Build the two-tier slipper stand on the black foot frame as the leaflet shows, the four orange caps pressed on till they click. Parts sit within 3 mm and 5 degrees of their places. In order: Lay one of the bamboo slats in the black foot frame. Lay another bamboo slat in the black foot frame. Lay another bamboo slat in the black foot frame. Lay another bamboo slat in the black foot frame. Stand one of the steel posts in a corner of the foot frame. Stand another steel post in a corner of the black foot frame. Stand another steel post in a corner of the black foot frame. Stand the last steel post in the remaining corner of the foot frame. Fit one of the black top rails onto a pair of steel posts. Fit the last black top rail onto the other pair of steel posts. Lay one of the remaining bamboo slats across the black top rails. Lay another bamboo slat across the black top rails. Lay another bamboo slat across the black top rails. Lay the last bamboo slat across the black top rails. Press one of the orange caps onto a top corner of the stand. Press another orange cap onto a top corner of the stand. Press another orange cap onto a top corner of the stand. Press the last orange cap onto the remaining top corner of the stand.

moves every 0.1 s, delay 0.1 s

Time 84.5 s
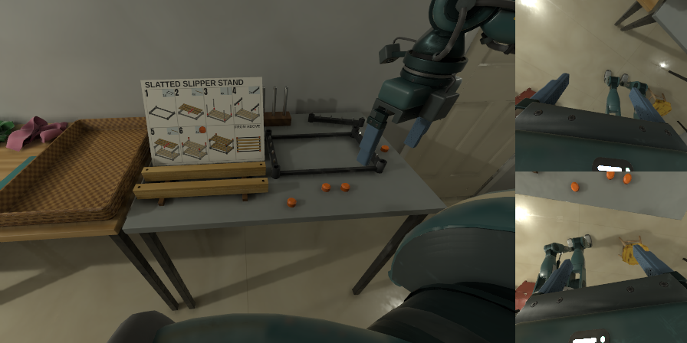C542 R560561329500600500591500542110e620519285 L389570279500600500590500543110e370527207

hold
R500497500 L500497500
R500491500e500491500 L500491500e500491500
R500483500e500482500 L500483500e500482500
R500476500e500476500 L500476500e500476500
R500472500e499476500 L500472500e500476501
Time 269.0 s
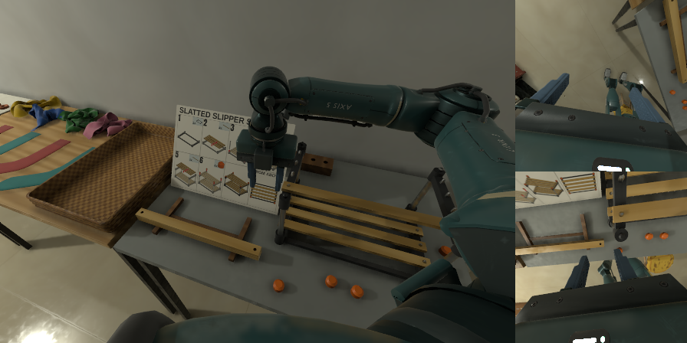C542 R504591337500600500599500484046e578546330 L389569279500600500590500543110e370526207

R488508498500481500500
R488508499500481500500
R487509498500481500500
R488509498500481501500
R488510498500481501500
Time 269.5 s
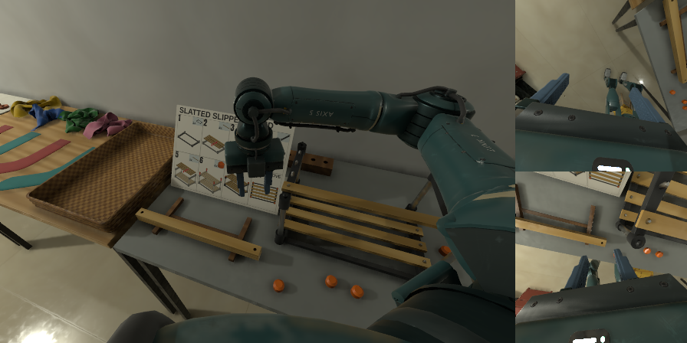C542 R497595336500600500598500519046e572548332 L389569279500600500590500543110e370526207

R488511499500481500500
R488512499500481500500
R488513499500481500500e489503502
R488514498500481500500e489502502
R488514499500481500500
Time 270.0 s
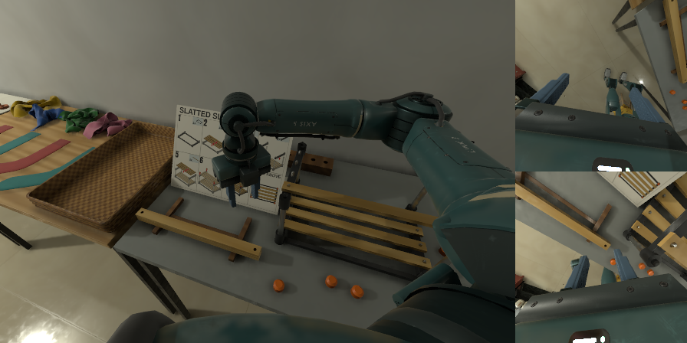C542 R491602335500600500586500551046e566550334 L389569279500600500590500543110e370526207

R488515499500481501500
R488516499500481501500
R488518499501481500500
R488519499501481500500
R488521499500481500500
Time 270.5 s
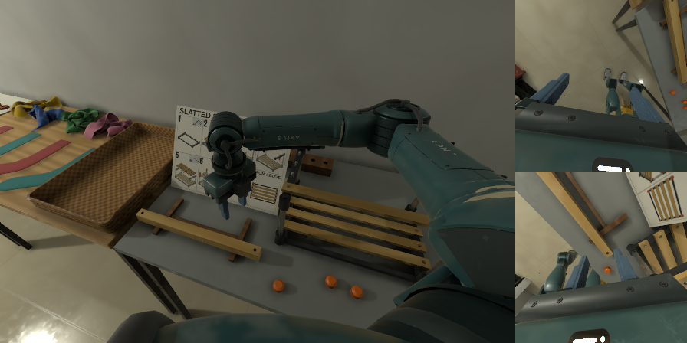C542 R485611335500600500563500577046e560554334 L389569279500600500590500543110e370527207

R488522500500482500500
R488524500500483501500
R489524500500484501500
R492522501500489500500
R496519500500495500500
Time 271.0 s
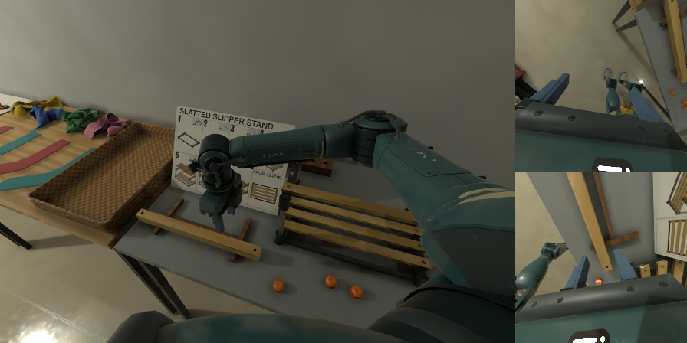C542 R479623335500600500537500593046e554559334 L389569279500600500590500543110e370527207

R499514500
R500509500
R500504500500500500500
hold
R500500500
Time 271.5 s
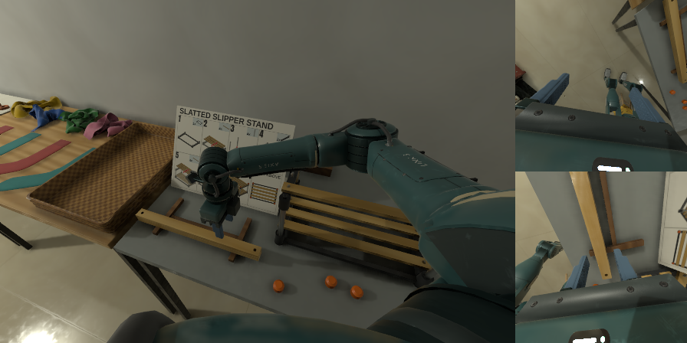C542 R479628335500600500535500594046e553561333 L389569279500600500590500543110e370527207

hold
hold
R499510499
R498521497500499500500
R499528496
R499527497
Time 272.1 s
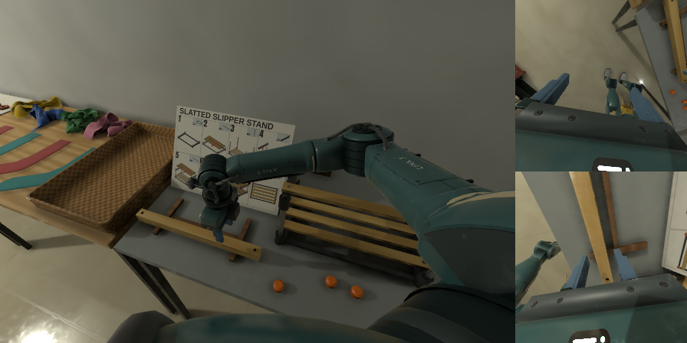C542 R478635334500600500534500594046e552564332 L389569279500600500590500543110e370527207

R499524498
R499520499
R500511500
hold
hold
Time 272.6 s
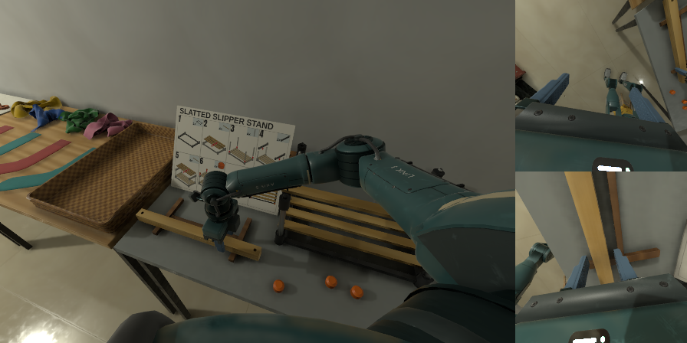C542 R478644334500600500534500594046e550568331 L389569279500600500590500543110e370527207

R500500500500500500470
hold
hold
hold
hold
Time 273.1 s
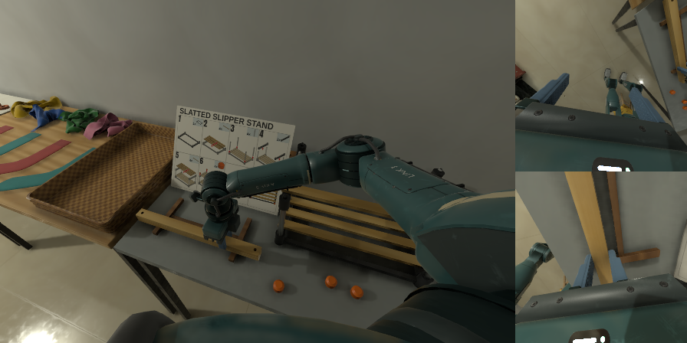C542 R478644334500600500534500594027e550568331 L389569279500600500590500543110e370527207

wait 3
R500491500
R500482500
R501478499501503501500
R502479496500507501500
R505476493500511500500
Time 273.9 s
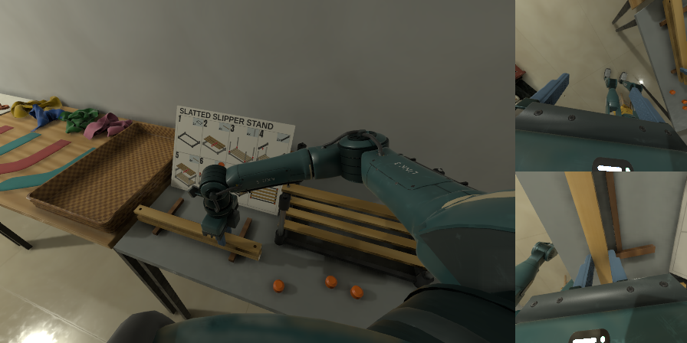C542 R478637333500600500536500593027e552565332 L389569279500600500590500543110e370527207

R506473491500515500500
R507471490500517500500
R507470489500518500500
R507471490499518500500
R507472491499518500500
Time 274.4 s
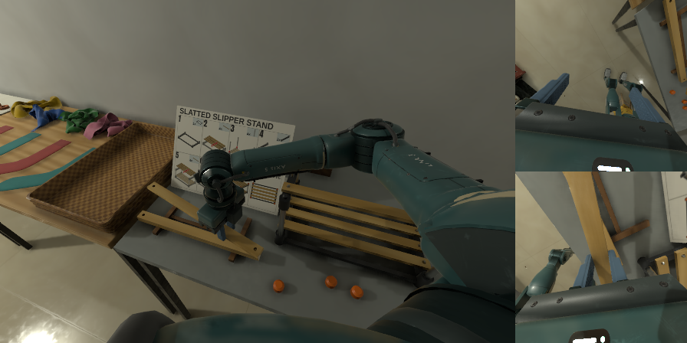C542 R481622328499600501561500579027e557560333 L389569279500600500590500543110e370527207

R508473492500518499500
R508474491500518499500
R507475492500518500500
R507476493500519500500
R508476494500519500500
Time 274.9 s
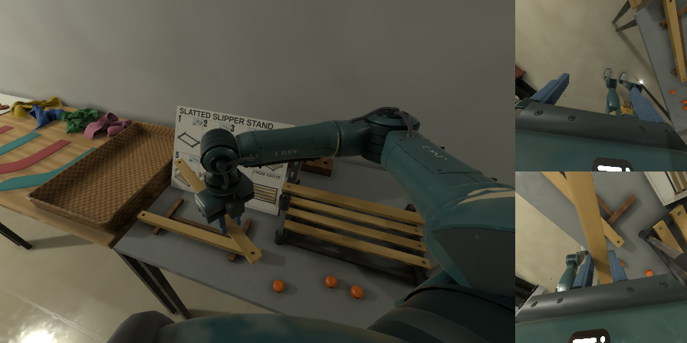C542 R485609324500600500584500555027e560555334 L389569279500600500590500543110e370527207

R508477494500518500500
R508478495500518500500
R508479496500518500500
R508480496500518500500
R508481497500518500500
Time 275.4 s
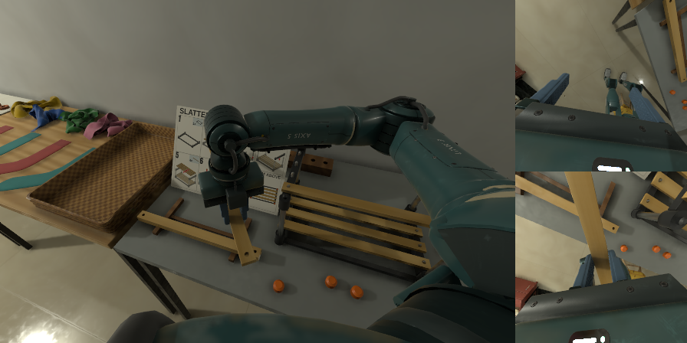C542 R490596321500600500598500521027e564551334 L389569279500600500590500543110e370527207

R508482498500519500500
R509483498500519500500
R509484498500518500500
R510485499500518499500
R510486500500518499500
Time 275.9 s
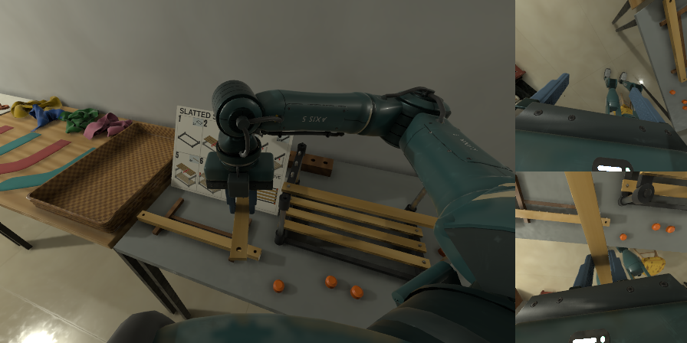C542 R494588320499600500600501491027e567547334 L389569279500600500590500543110e370527207

R509488501500516500500
R507491501500513500500
R505493501500509500500
R503496501500505500500
hold
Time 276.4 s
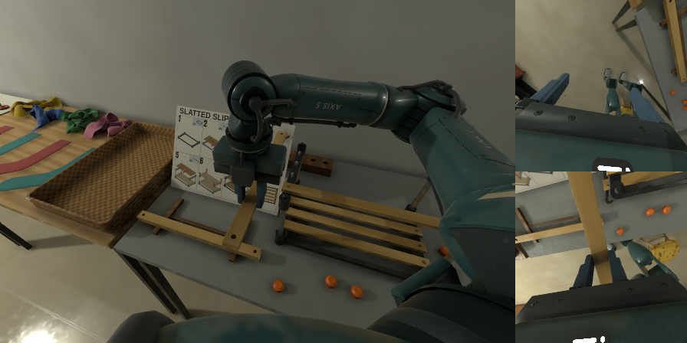C542 R498583320499600500595500468027e571545333 L389569279500600500590500543110e370527207

hold
hold
R502498501501504499500
R505495501501508499500
R509493502500513500500
R511492504500517500500
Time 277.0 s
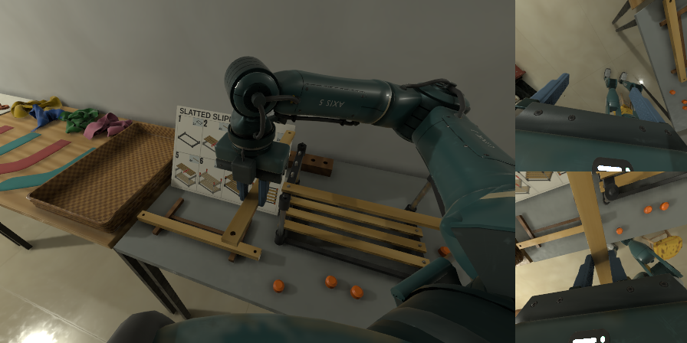C542 R499582320500600500592500460027e572544333 L389569279500600500590500543110e370527207

R513491505500519500500
R513492506500519500500
R514494507500519500500
R515495508500519499500
R516496509501519499500
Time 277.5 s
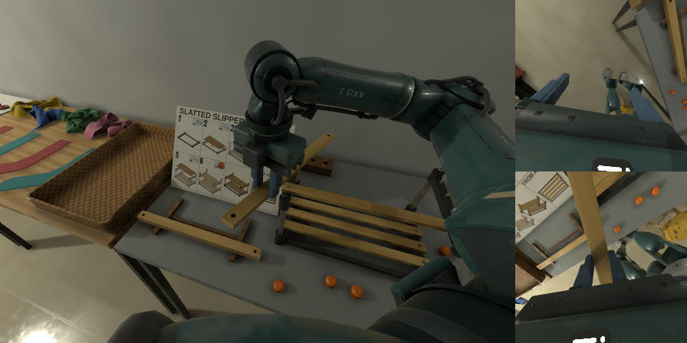C542 R506578323500600500573500431027e580542330 L389569279500600500590500543110e370527207

R516498510501519500500
R517500511500519500500e520496492
R518501512500519500500
R519502514500519500500
R520503514500519499500
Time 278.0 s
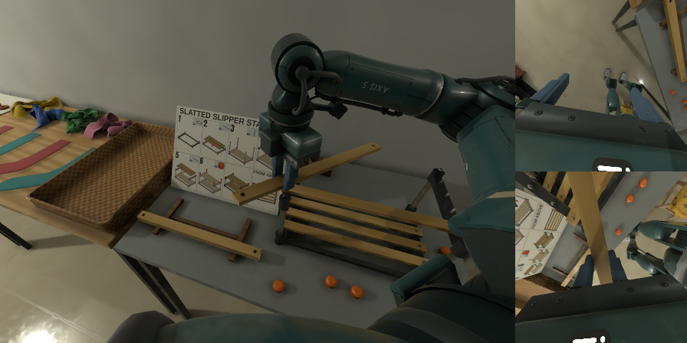C542 R515578329499600500545500411027e590541325 L389569279500600500590500543110e370527207

R521505515500519499500
R522507517501519499500
R523508518501519500500
R524510519500520500500
R525511520500520500500
